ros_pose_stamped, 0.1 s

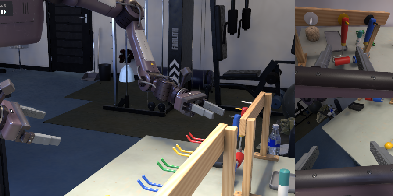R 341 -83 193, 28 88 -37, 86 -41 -31, 110. L 619 342 171, 96 -16 -21, -16 -99 3, 50. Camera 1066 -739 507, -53 82 -24, 84 54 0
right_pose: {position: {x: 0.3408, y: -0.0834, z: 0.1926}, orientation: {x: -0.742, y: -0.369, z: -0.391, w: 0.401}}
right_gripper: {position: 0.1100}
left_pose: {position: {x: 0.6191, y: 0.3415, z: 0.1712}, orientation: {x: 0.775, y: -0.053, z: 0.627, w: 0.063}}
left_gripper: {position: 0.0496}

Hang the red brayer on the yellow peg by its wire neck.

finished: true
